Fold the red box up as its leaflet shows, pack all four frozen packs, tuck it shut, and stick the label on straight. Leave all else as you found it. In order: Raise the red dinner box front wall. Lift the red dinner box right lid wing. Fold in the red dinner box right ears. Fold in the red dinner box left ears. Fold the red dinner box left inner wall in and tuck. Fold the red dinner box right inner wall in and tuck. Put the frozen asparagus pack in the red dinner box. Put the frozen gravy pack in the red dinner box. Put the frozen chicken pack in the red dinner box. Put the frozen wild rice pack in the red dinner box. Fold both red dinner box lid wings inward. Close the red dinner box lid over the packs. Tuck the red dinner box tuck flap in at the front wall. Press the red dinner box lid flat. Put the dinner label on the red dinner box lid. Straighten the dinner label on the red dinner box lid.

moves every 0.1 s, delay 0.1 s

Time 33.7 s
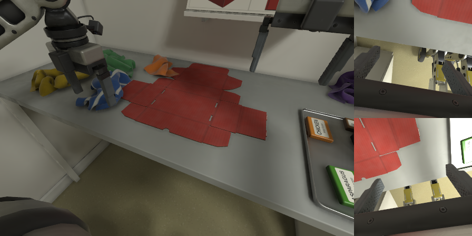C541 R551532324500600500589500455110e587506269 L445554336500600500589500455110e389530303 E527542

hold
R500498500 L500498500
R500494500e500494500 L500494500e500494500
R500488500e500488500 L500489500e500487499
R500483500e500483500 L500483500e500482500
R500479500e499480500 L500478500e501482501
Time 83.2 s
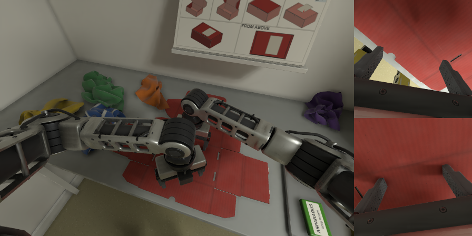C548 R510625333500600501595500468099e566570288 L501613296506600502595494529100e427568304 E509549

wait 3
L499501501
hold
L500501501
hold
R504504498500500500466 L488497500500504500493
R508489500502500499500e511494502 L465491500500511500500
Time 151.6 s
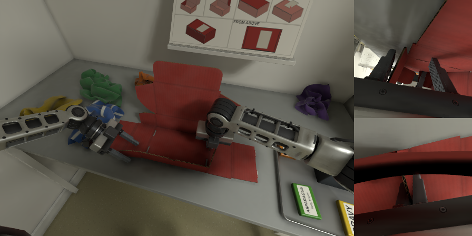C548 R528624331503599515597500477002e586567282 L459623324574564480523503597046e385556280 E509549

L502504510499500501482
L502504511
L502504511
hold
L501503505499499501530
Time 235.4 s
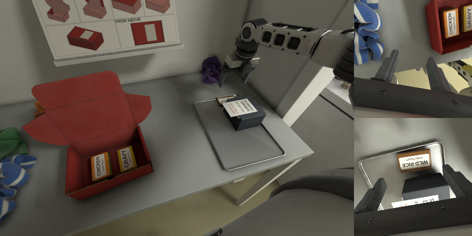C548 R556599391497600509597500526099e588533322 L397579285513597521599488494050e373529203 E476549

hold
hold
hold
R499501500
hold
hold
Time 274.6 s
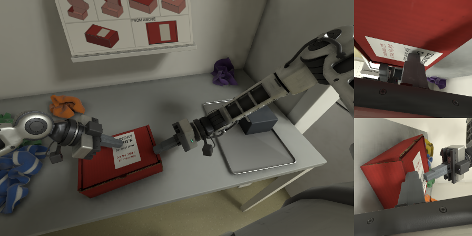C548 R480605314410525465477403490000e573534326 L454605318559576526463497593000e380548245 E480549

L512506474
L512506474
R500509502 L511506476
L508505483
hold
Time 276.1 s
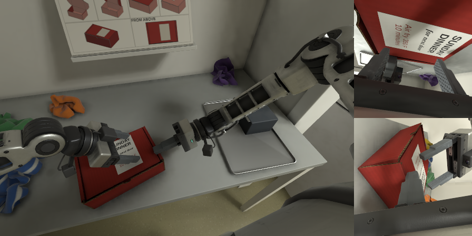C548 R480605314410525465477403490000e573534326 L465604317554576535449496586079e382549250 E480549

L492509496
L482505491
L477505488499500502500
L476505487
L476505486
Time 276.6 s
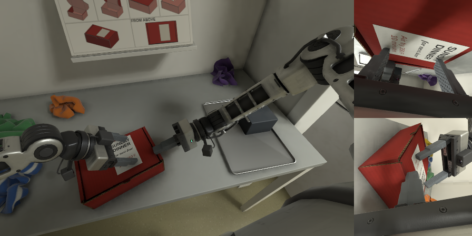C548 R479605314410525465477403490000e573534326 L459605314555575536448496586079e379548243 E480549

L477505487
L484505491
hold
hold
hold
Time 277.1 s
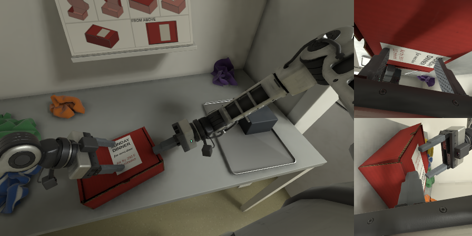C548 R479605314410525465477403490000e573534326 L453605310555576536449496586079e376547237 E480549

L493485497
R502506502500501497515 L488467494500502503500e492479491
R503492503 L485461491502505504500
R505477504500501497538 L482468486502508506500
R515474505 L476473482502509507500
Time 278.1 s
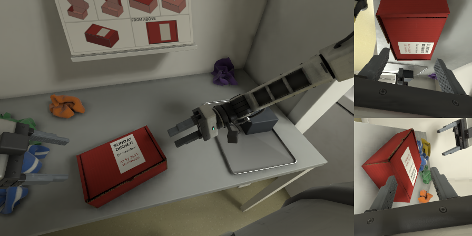C548 R498591316410528466474404490060e593522316 L428580291548583529470484594079e371529207 E480549

R499499500 L468498475501506504500
R499500501
R501501501500500500500
hold
hold
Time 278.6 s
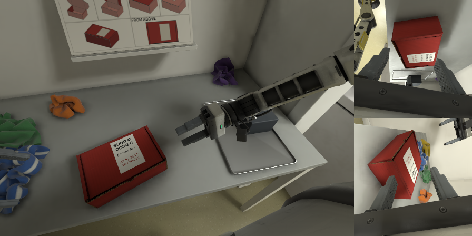C548 R499591316410528466474404490060e593522316 L417579283545585527477481596079e373527198 E480549

hold
L500501500
R500500499 L499501500
L499501500
hold
hold
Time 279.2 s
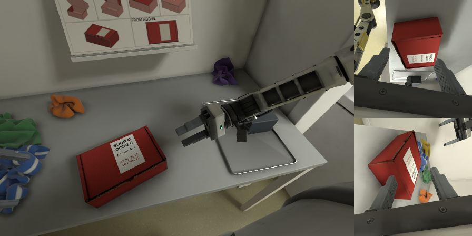C548 R499591316410528466474404490060e593522316 L417579283545585527477481596079e373527198 E480549

R506493507500511500507
R512486514500523500514
R516483516500527500500
R516483515500526500506
R515483516500526501500
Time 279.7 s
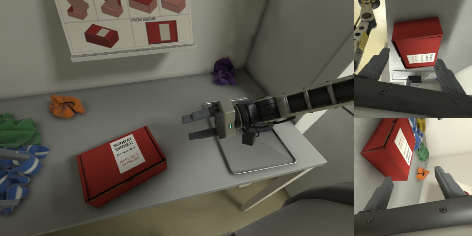C548 R505584322404528501472404500080e610525298 L417579283545585527477481596079e373527198 E480549

R515484516500525501500
R511490509500515500500
hold
R500500501
R500500501500500500500
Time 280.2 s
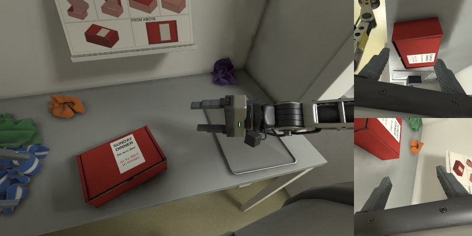C548 R510580327407528523473404506080e617529286 L417579283545585527477481596079e373527198 E480549

hold
hold
hold
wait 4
R500501499
hold
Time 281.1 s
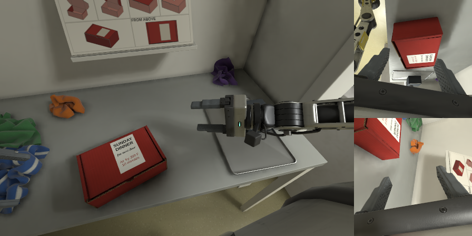C548 R510580327407528523473404506080e617529286 L417579283545585527477481596079e373527198 E480549

R500500500
hold
hold
hold
hold
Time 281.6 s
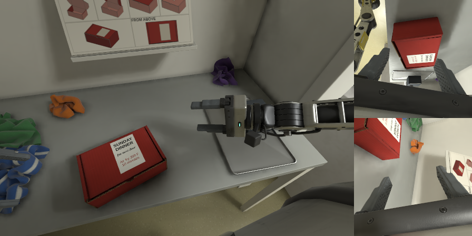C548 R510580327407528523473404506080e617529286 L417579283545585527477481596079e373527198 E480549

hold
hold
hold
hold
hold
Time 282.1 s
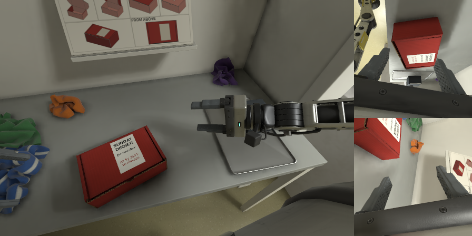C548 R510580327407528523473404506080e617529286 L417579283545585527477481596079e373527198 E480549

done
